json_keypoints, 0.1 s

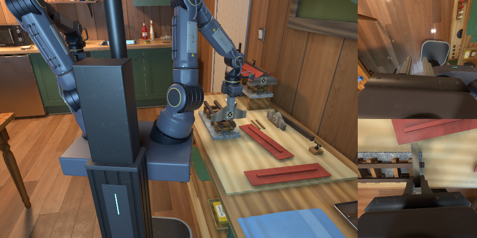R 253 -394 164, 0 0 -100, -94 -33 0, 16. L 316 327 283, 0 0 -100, 0 -100 0, 29. Base. Camera -772 -266 610, 89 10 -44, 10 -99 -1
{"right": {"points": [252.9, -393.9, 284.4, 269.6, -388.2, 164.4, 236.1, -400.0, 164.4]}, "left": {"points": [316.0, 327.0, 403.0, 316.1, 302.5, 283.0, 316.2, 351.6, 283.0]}, "base": [0.0, 0.0, 0.000]}

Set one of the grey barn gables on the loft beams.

{"right": {"points": [248.0, -388.3, 283.0, 257.5, -385.6, 163.0, 238.3, -391.4, 163.0]}, "left": {"points": [316.0, 326.9, 403.0, 316.1, 302.3, 283.0, 316.2, 351.4, 283.0]}, "base": [0.0, -0.1, 0.000]}
